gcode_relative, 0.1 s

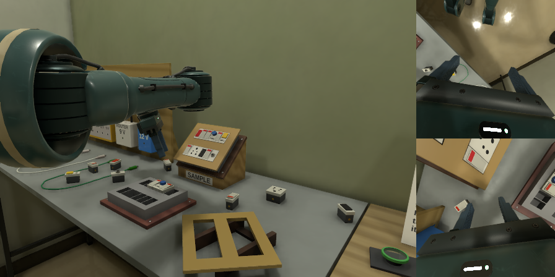R 549 -294 874, 0 -33 -95, -100 -1 0, 56. L 295 149 1028, 0 0 -100, 0 100 0, 110. Base. Camera -327 -431 1116, 97 -1 -22, -1 -100 0

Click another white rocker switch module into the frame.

T1 G91 G1 X19.6 Y0.1 Z-4.2 A-2.2 B-0.5 C5.1 S56.0
